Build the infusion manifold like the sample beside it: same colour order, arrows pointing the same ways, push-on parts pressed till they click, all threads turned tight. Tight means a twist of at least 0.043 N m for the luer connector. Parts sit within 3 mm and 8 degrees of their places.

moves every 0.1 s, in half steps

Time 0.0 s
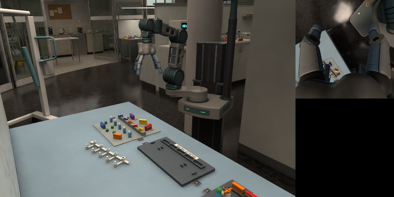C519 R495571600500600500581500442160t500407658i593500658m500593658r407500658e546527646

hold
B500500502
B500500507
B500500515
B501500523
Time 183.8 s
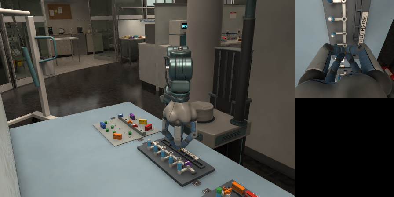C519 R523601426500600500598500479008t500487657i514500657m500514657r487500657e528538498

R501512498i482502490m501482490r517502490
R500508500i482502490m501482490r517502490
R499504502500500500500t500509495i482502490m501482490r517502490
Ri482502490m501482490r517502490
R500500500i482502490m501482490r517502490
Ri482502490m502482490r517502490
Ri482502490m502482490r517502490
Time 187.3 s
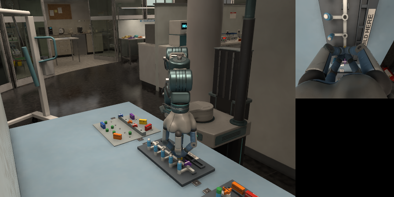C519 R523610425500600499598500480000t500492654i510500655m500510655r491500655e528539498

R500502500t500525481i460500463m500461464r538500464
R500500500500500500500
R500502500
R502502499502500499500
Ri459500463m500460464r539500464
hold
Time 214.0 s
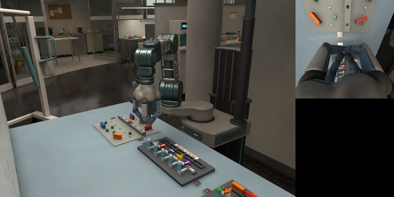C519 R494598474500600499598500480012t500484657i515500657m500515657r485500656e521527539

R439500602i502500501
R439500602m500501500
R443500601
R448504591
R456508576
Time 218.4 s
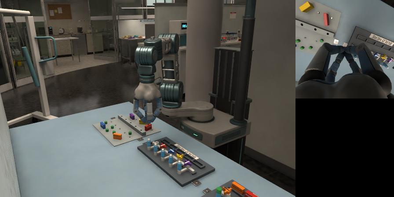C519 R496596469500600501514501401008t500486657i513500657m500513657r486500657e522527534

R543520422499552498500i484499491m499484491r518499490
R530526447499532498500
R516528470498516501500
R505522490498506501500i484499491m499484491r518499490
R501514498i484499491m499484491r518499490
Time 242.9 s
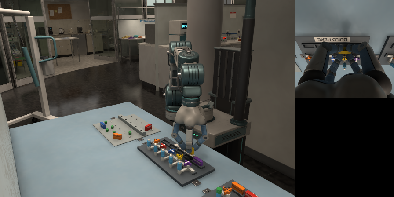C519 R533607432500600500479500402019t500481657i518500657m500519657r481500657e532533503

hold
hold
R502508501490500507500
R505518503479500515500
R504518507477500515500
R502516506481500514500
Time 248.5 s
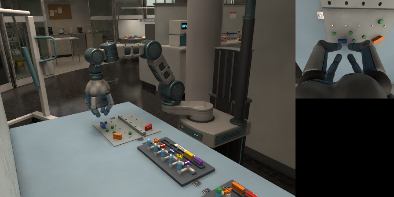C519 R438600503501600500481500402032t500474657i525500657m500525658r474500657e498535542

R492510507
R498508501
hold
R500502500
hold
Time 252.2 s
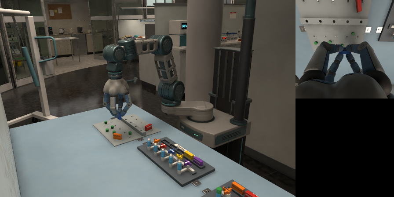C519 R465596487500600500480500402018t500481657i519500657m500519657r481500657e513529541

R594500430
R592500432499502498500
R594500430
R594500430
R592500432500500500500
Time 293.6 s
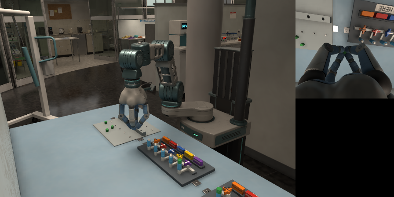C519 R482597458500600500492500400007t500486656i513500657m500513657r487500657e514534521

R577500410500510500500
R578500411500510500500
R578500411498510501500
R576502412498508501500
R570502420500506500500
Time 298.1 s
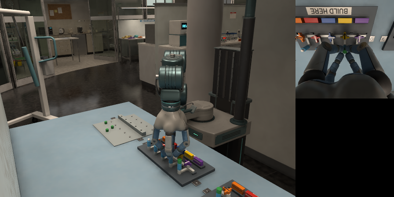C519 R515606420500600500479500402017t500482656i518500657m500517657r482500656e525541492

Rt500495501m500506500
Rt500498501i503500501m500503501r497500501
R502496499
R502488499
R497478503
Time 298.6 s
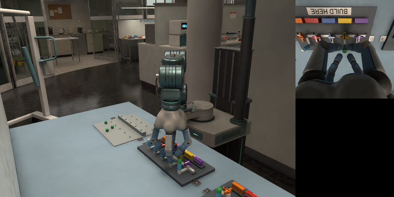C519 R515605420500600500479500402029t500476657i524500658m500524658r477500657e526541491

R490466509
R477462526500496500500t500502499i495500498m500495498r504500498
R456470549500494500500t500512495i480500491m500481491r519500491
R434480570500490500500t500503499i493500497m500493497r506500498
R423490582500488500500t500512495i481500490m500481490r518500491
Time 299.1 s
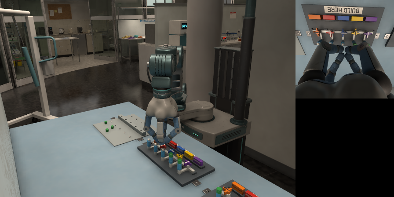C519 R506597429500600500484500401010t500484654i512500653m500513653r488500653e522537500

R418496588500486500500t500498501i501500501m500501501r498500501
R416500588500484500500t500507496i488500494m500488494r511500494
R416500588500482500500t500493504i510500505m500509505r490500505
R416500588502482499500t500494504e473496563
R417500590502482499500e474500558
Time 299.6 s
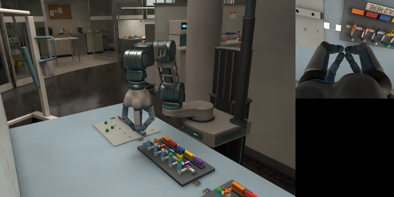C519 R485597452500600500498500400016t500481656i516500655m500516656r484500655e514533518

R416500588502482499500i505500502
R418500588500482500500
R418500588500484500500
R417498590500484500500
R416500588500486500500
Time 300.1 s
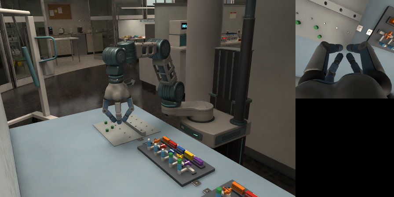C519 R463597476500600500514500401021t500480657i520500657m500520657r480500657e508533532

R421504583500488500500
R429510574501490502500
R445516559501492502500
R466522538
R481520518
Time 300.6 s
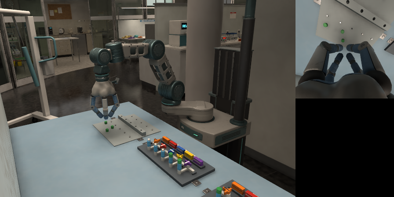C519 R447600493500600499523499403021t500480657i520500657m500520657r480500657e502534539

R494516506
R500510500
hold
hold
R500500500
hold
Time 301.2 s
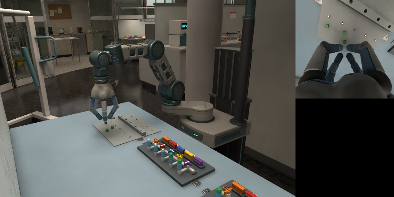C519 R446602494500600500522500403021t500480657i520500657m500520657r480500657e502534539

hold
R503522503
R504544507
R504556507
R504556505
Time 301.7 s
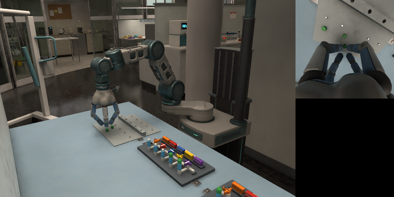C519 R446611495500600500522500403021t500480657i520500657m500520657r480500657e502535540

R502546501
R501534502
R501522502
R500512500t500505500i496500500m500495500r504500500
R500506500
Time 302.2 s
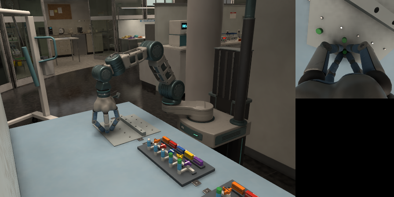C519 R447618495500600500522500403020t500481657i520500657m500519657r480500657e501536540

R500502500t500505500i495500500m500495500
Rt500505500i495500500m500495500r504500500
Rt500503500i495500500m500498500r504500500
Rt500499500i499500500m500500499
Rt500505497i493500496m500492496r506500497
Rt500513493i483500489m500481489r516500490
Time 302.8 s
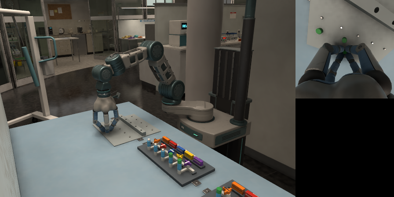C519 R447618495500600500522500403011t500485658i515500658m500515657r485500658e501536540

Rt500519489i473500483m500472483r526500483
Rt500519489i472500482m500471481r527500482
hold
Ri473500482
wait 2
R500492500
R500482500
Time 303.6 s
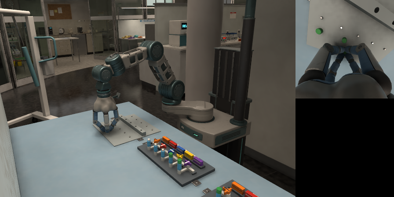C519 R447618495500600500522500403007t500487657i513500657m500514657r486500656e501535540

R500468500
R501454498
R509436489500504500500
R522426477502508499500e513494494
R544434453502510499500
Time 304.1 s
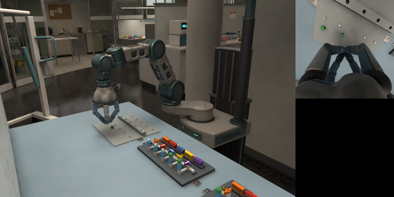C519 R449604493500600500520500402007t500487657i513500657m500514657r486500656e503534540

R563450433500514500500
R577472418500516500500
R583490414499516498500
R583500414499518498500
R583502414500518500500
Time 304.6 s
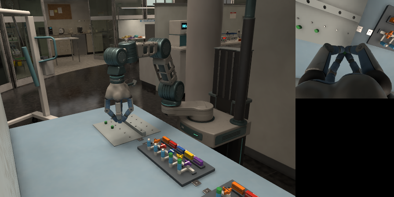C519 R466597475500600500507500400007t500487657i513500657m500514657r486500656e510532531

R583502414500518500500
R583500414499518498500
R581500415499518498500
R581500415500518500500
R583500414500516500500
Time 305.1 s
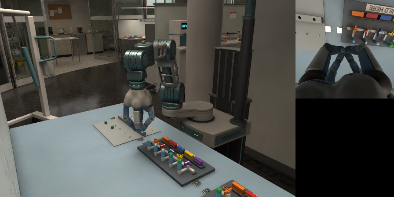C519 R487597452500600500490500400007t500487657i513500657m500514657r486500656e517533517

R581500417500514500500
R571502424500510500500e522518441
R562504435498508501500e518520449
R544506453e514516462
R530506468500502500500e513510473
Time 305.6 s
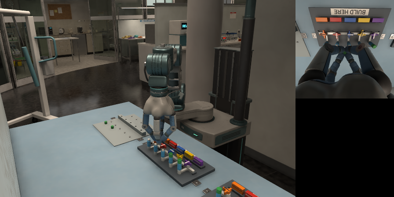C519 R506598433500600500480500402007t500487657i513500657m500514657r486500656e522537502

R514508485499502498500e502500487
R505508494e498498499
hold
hold
R500502500
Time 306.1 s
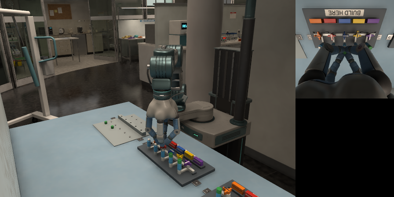C519 R509599430501600500479500402007t500487657i513500657m500514657r486500656e523537501

hold
hold
hold
R501516502
R501530502
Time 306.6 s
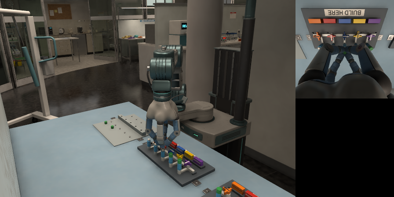C519 R509602430501600500479500402007t500487657i513500657m500514657r486500656e523537501

R501530502
R500518500
R500508500
hold
hold
hold
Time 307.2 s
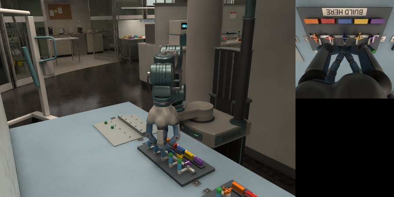C519 R509605430501600500479500402007t500487657i513500657m500514657r486500656e523537501

R500510500t500526482i462500470m500461469r538500469
R500520500t500530478i457500463m500456462r543500462
R500526500t500531478i457500462m500456461r543500461
R500534500t500530478i457500461
R500536500t500531477m500455460r542500462
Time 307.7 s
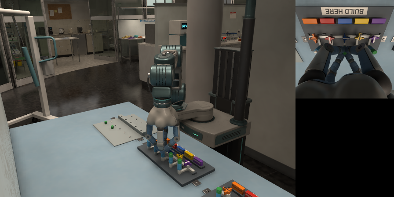C519 R509607430500600498479498402006t500488656i512500656m500513657r487500656e522537501

hold
R500524500
R500514500
R500504500
R500496500
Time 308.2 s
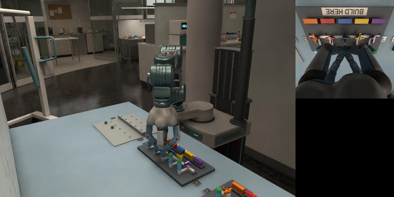C519 R509606430501600500479500402006t500488656i512500656m500513657r487500656e523537501

R500496500
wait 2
Rt500517490i475500483m500474483r524500484
Rt500501500i501500500m500501500r501500500
Rt500498500i502500500m500502500r498500500
Rt500496500i504500500m500504500r496500500
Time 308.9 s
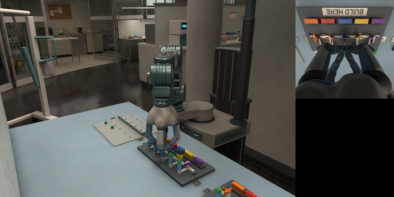C519 R509606430501600500479500402012t500485657i515500657m500516657r484500657e523537501

Rt500492500i507500500m500507500r493500500
Rt500491500i508500500m500508500r491500500
Rt500494500m500505500r495500500
Rr498500500
R500496500t500500501i501500501r500500501
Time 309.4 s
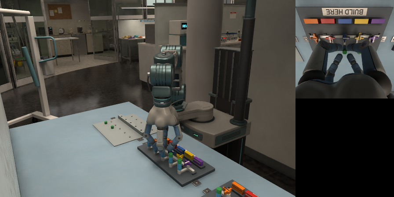C519 R509606430501600500479500402028t500477657i523500657m500523657r477500657e523537501

R500488500
R499478502
R494466508
R482464522t500503499i495500499m500496499r504500499
R465468544t500510495i485500493m500486494r515500493
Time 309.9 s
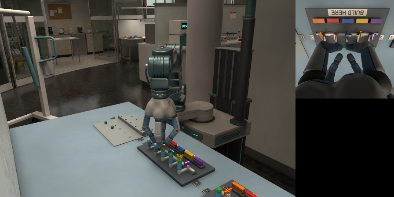C519 R507599433500600500479500402024t500479657i521500657m500521657r479500657e522536503

R447478566t500504498i494500497m500495498r506500497
R433488581t500509496i487500493m500487493r513500493
R428496587t500498501i501500501m500501501r499500501
R427500589t500504498i493500497m500493497r507500497
R427500591t500494503i508500504m500508504r492500504
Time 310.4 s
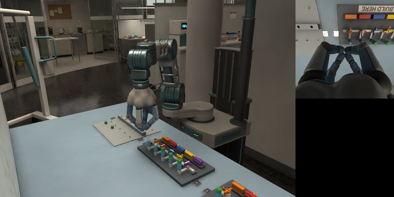C519 R489597455501600499479500402008t500485654i511500653m500512653r489500653e517532519

R427500591t500500501i499500500m500499500r500500501
R427500591t500495503i509500504m500507504r491500504
R427500589r494500503
R425500590i506500503e482500551
R427500589e482502550
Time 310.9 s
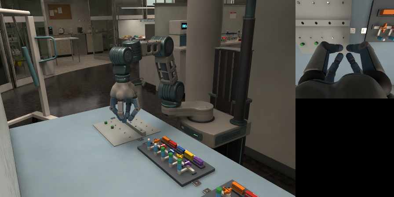C519 R470597478501600500479500402020t500480657i520500657m500519657r480500657e513530535

R427500589e482502545
R428500587m500501500e483502539
R433506581e483504534
R441512573
R458516553501500502500
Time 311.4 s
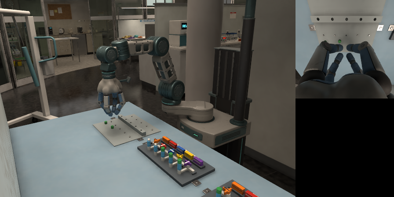C519 R454598498501600500479500402021t500480657i520500658m500520657r480500657e508531545

R474520531
R488520514
R495514506
R500508500
R502504499
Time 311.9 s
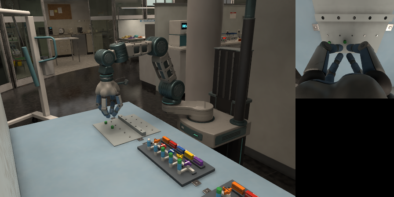C519 R450602502500600500479500402021t500480657i520500658m500520657r480500657e507531546

hold
hold
hold
R505522503
R507544504
R508556506
